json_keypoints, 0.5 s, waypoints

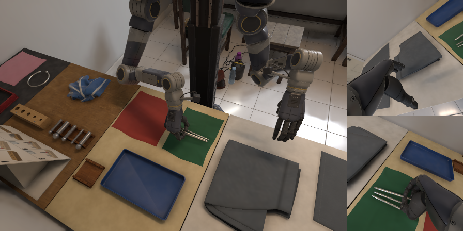R 421 53 35, -15 32 -93, 97 -15 -21, 0, tips 18 36 107, 20 52 108, 7 44 66, -10 42 59, -22 40 53. L 339 389 128, 0 0 -100, -100 0 0, 96, tips 15 12 123, 21 -106 124, 4 -106 125, -13 -107 122, -28 -104 102. Base. Camera 846 222 800, -53 -26 -81, -33 94 -9
{"right": {"points": [438.8, 14.5, 147.5, 411.1, 54.7, 37.4, 430.4, 51.6, 33.3], "thumb": [17.8, 36.5, 106.6], "index": [19.5, 52.3, 108.2], "middle": [6.7, 43.8, 65.8], "ring": [-9.6, 41.7, 58.7], "little": [-21.8, 40.4, 53.3]}, "left": {"points": [339.4, 389.3, 248.0, 281.2, 389.1, 128.1, 397.2, 389.0, 127.9], "thumb": [15.0, 12.0, 123.1], "index": [21.1, -105.7, 124.2], "middle": [4.0, -106.2, 125.3], "ring": [-12.6, -106.9, 121.5], "little": [-28.2, -104.4, 102.2]}, "base": [0.0, 0.0, 0.000]}

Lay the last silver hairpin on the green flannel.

{"right": {"points": [439.1, 13.3, 118.1, 411.4, 53.6, 8.0, 430.8, 50.5, 3.8], "thumb": [17.8, 37.5, 106.6], "index": [19.5, 51.3, 108.2], "middle": [6.7, 43.8, 66.8], "ring": [-9.7, 42.4, 57.7], "little": [-21.0, 40.1, 53.7]}, "left": {"points": [339.6, 389.5, 247.7, 281.5, 389.4, 127.8, 397.5, 389.4, 127.7]}, "base": [-0.4, -0.4, 0.000]}
